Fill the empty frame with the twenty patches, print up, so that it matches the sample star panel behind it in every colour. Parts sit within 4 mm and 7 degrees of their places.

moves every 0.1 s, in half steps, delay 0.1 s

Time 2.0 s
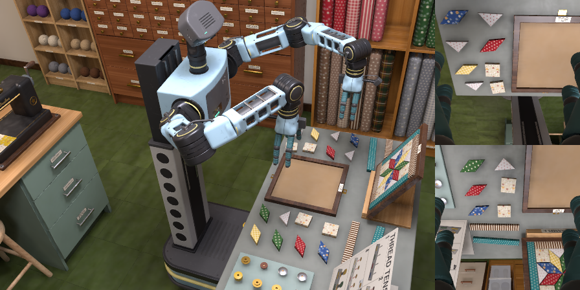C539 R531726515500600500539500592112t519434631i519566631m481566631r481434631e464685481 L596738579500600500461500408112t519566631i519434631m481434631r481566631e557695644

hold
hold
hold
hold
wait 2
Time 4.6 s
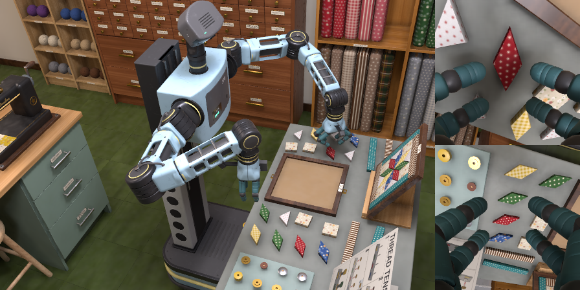C539 R500744489500600500513500599035t519475631i519527631m481527631r481473631e428710473 L586796594500600500401500488033t519525610i519475610m481475610r481525610e559718662

Rt500503499i500496499m500496499r500504499 Lt500499499i500502499m500502499r500498499
Rt500509498i500488497m500488497r500512497 Lt500496498i500505497m500505497r500495497
Rt500496502i500505502m500505502r500495502 Lt500500501i500500501m500500501r500500501
hold
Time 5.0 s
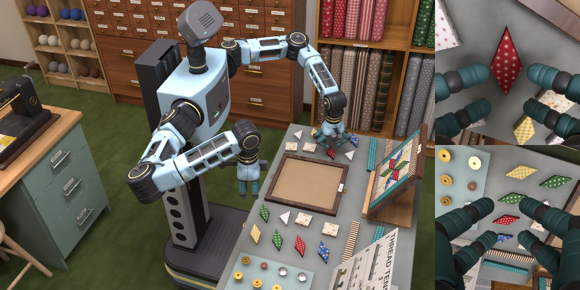C539 R500743489500600500513500599021t519481629i519518629m481518629r481482629e428710473 L586798595500600500400500491028t519522608i519478608m481478608r481522608e559719662

hold
hold
R498498504 L499498503
hold
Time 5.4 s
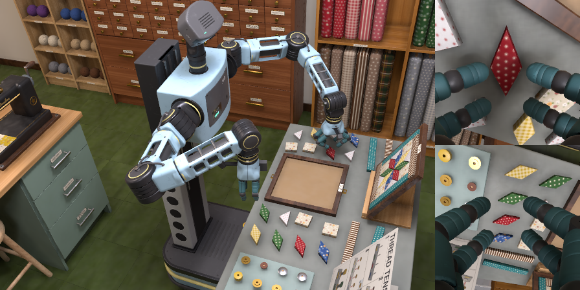C539 R500743489500600500513500599029t519477631i519522631m481523631r481477631e428710473 L586798595500600500400500490028t519522609i519478609m481478609r481522609e559719662

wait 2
L499510505
L500524507
L500540507498502501500
L500548504
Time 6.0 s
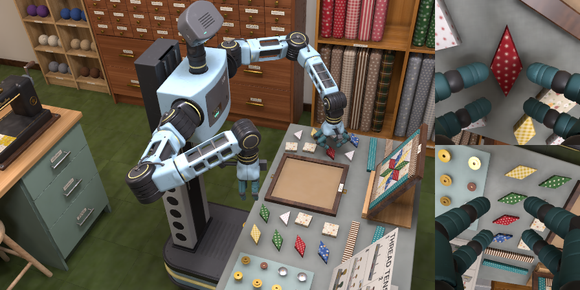C539 R500743490500600500513500599030t519477631i519523631m481523631r481477631e428710473 L586800596500600501400500490028t519522609i519478609m481478609r481522609e558719662

L499544503
L499534503
hold
L499508503
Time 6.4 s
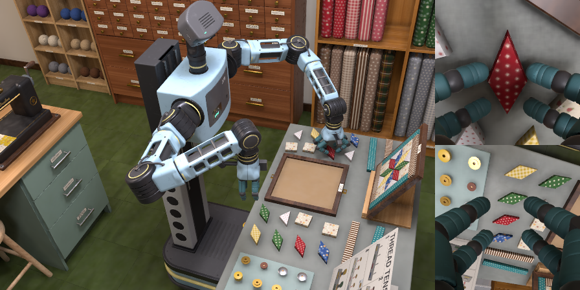C539 R500743490500600500513500599030t519477631i519523631m481523631r481477631e428710473 L586807596499600500400499491028t519522609i519478609m481478609r481522609e558723661

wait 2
L498500501
hold
Lt500495500i500505500m500505500r500495500
L498500501
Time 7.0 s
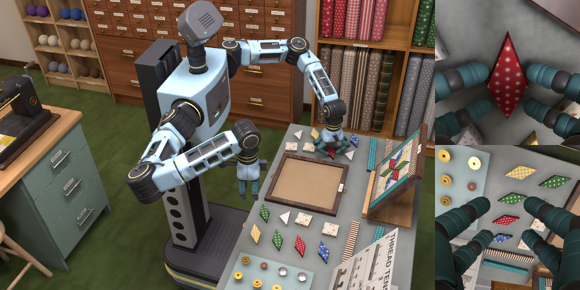C539 R500743490500600500513500599030t519477631i519523631m481523631r481477631e428710473 L586808596500600500400500491028t519522609i519478609m481478609r481522609e558723661

Lt500495500i500505500m500505500r500495500
Lt500495500i500505500m500505500r500495500
L499500503t500495500i500505500m500505500r500495500
Lt500495500i500505500m500505500r500495500
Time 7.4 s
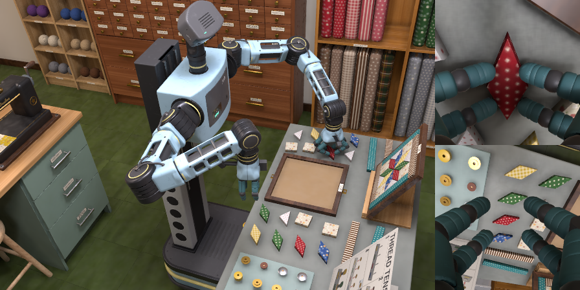C539 R500743490500600500513500599030t519477631i519523631m481523631r481477631e428710473 L586808596500600500400500491016t519516609i519484609m481484609r481516609e558724661

Lt500500499i500500499m500501500r500495500
Lt500498498i500503498m500503498r500498498
Lt500496497i500506496m500505496r500496496
Lt500495497i500508495m500508495r500493495
Lm500508495r500493495
hold
L498492501
L498478501
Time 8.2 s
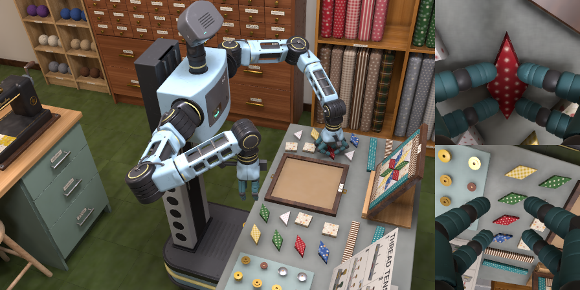C539 R500743490500600500513500599030t519477631i519523631m481523631r481477631e428710473 L586808596500600500400500491015t519515609i519484610m481484610r481515610e558723661

L495458496
L489442486
L478440464502502499500
L466446439502504499500
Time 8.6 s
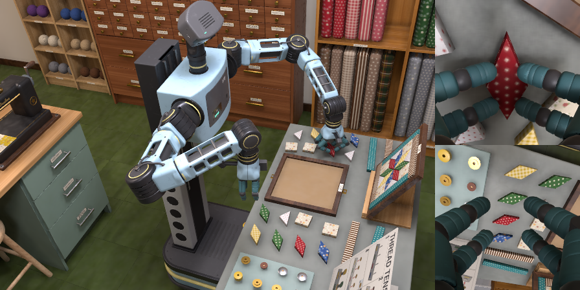C539 R500743490500600500513500599030t519477631i519523631m481523631r481477631e428710473 L586803595500600500400500491015t519515609i519484610m481484610r481515610e558721662

L451462415500506500500
L442476400500506500500
L437484391500506500500
L435490388500506500500
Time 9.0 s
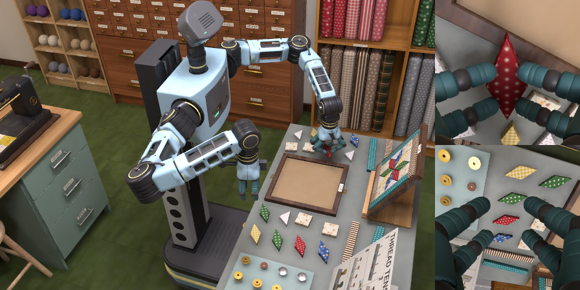C539 R500743490500600500513500599030t519477631i519523631m481523631r481477631e428710473 L579796583500600500400500494015t519515609i519484610m481484610r481515610e560719654

L435492388498506501500
L435492388498506501500
L436492389497506499500e481502395
L438494393497506499500
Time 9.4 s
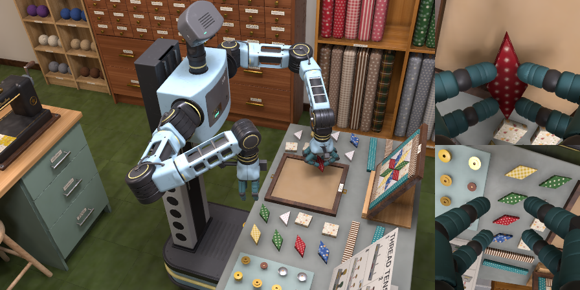C539 R500743489500600500513500599030t519477631i519523631m481523631r481477631e428710473 L568794564500600501400500497015t519515609i519484610m481484610r481515610e559720637

L444494408499506498500
L457494428
L470496455
L485498479497502499500
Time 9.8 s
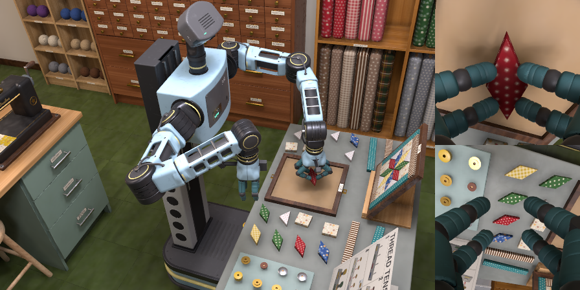C539 R500743489500600500513500599030t519477631i519523631m481523631r481477631e428710473 L558793547500600501400500501015t519515609i519484610m481484610r481515610e554720622

hold
hold
hold
hold
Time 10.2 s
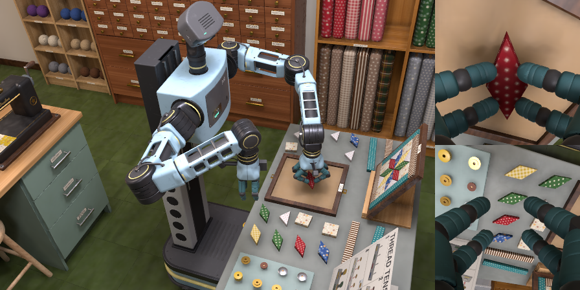C539 R500743490500600500513500599030t519477631i519523631m481523631r481477631e428710473 L557793544500600500400500501015t519515609i519484610m481484610r481515610e553721619

L498510501
L498522501
L498532501500502500500
L498532501
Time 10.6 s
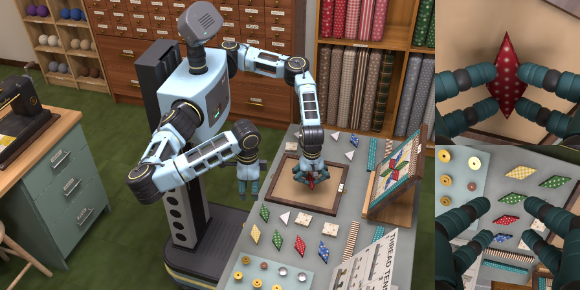C539 R500743489500600500513500599030t519477631i519523631m481523631r481477631e428710473 L556796544500600500400500501015t519515609i519484610m481484610r481515610e553722619

L498522501
hold
hold
hold
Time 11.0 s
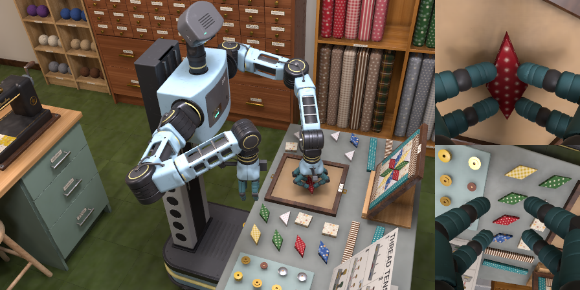C539 R500743489500600500513500599030t519477631i519523631m481523631r481477631e428710473 L556799544500600500400500502015t519515609i519484610m481484610r481515610e552724618

hold
L498500501
L498504501
L498508501
L499512503
L499512503
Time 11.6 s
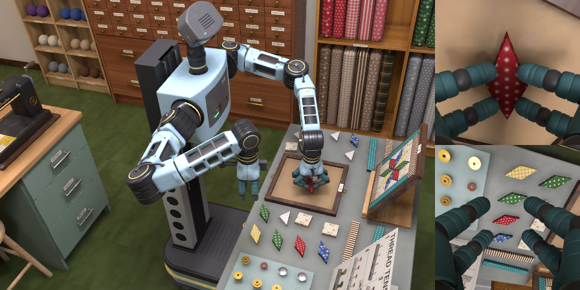C539 R500743489500600500513500599030t519477631i519523631m481523631r481477631e428710473 L556800544500600500400500502015t519515609i519484610m481484610r481515610e552724618

L499514503
L499512503
L499512503
L499510503t500496498m500508494r500492494
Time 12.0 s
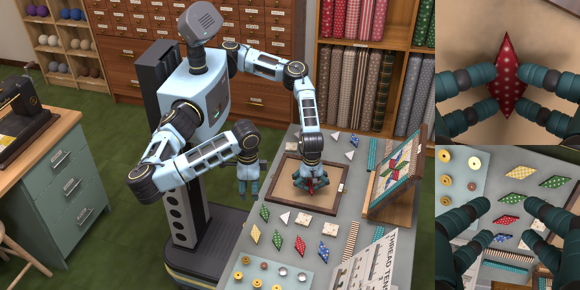C539 R500743489500600500513500599030t519477631i519523631m481523631r481477631e428710473 L556802544500600500400500502015t519515609i519484610m481484610r481515610e552725617

L499510503
L499510503i500507496m500507495r500493495
L499510503t500497499i500506497m500506496r500494496
L498510501
